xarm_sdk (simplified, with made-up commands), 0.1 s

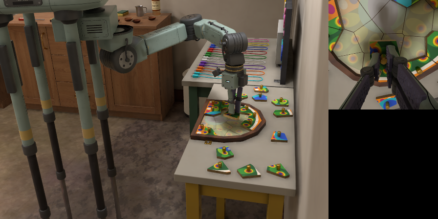R 646 -130 75, 0 0 -100, 63 78 0, 10. Base. Camera 447 -1404 707, -4 90 -44, 100 2 -5
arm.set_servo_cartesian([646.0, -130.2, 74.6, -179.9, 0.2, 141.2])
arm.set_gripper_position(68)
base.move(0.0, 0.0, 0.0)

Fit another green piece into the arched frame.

arm.set_servo_cartesian([677.1, -93.8, 72.6, -179.9, 0.2, 136.2])
arm.set_gripper_position(0)
base.move(-0.1, 0.0, 0.0)
